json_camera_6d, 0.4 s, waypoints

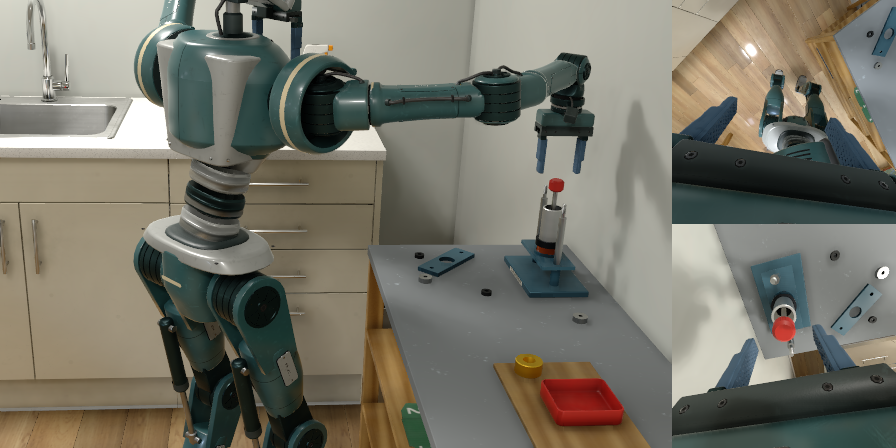R 471 -120 1898, -4 94 35, -99 0 -10, 68. L -132 -381 1986, -3 93 36, 72 27 -64, 110. Base. Camera 1626, 4 -93 -36
{"right": {"position": [0.471, -0.120, 1.898], "rotation": [0.094, 0.350, -0.932, -0.995, -0.003, -0.102], "gripper": 0.068}, "left": {"position": [-0.132, -0.381, 1.986], "rotation": [0.691, -0.235, 0.683, 0.722, 0.270, -0.638], "gripper": 0.110}, "base": [0.000, 0.000, 0.000]}

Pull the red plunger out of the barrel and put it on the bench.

{"right": {"position": [0.470, -0.085, 1.911], "rotation": [0.094, 0.353, -0.931, -0.995, 0.006, -0.098], "gripper": 0.046}, "left": {"position": [-0.132, -0.381, 1.986], "rotation": [0.692, -0.234, 0.683, 0.722, 0.270, -0.638], "gripper": 0.110}, "base": [0.000, 0.000, 0.000]}
